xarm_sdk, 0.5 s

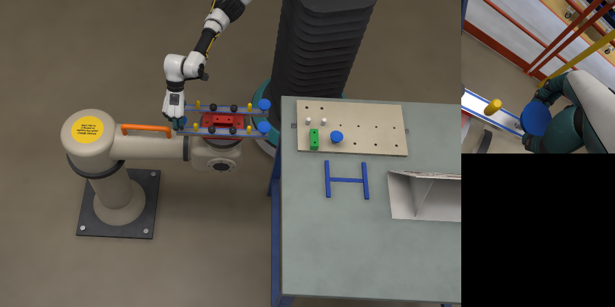R 451 -687 953, -1 1 -100, 97 -26 -1, 36, tips 15 21 124, 23 71 125, 6 71 125, -10 43 56, -22 41 51. Base. Camera 1440 -706 2524, -46 10 -88, 17 99 2
arm.set_servo_cartesian([451.5, -686.8, 953.5, -179.5, -0.6, 75.0])
arm.set_gripper_position(315)
arm.move_thumb(14.7, 20.7, 123.9)
arm.move_index(23.4, 71.2, 125.3)
arm.move_middle(6.4, 71.4, 125.4)
arm.move_ring(-9.9, 43.1, 56.3)
arm.move_little(-21.6, 41.4, 51.2)
base.move(0.0, 0.0, 0.0)

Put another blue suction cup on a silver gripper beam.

arm.set_servo_cartesian([452.0, -686.1, 948.0, -179.5, -0.6, 75.0])
arm.set_gripper_position(183)
arm.move_thumb(16.6, 48.8, 115.9)
arm.move_index(22.4, 56.0, 121.5)
arm.move_middle(5.8, 56.9, 120.2)
arm.move_ring(-10.1, 42.6, 55.8)
arm.move_little(-21.1, 41.0, 51.5)
base.move(-0.1, -0.1, 0.0)
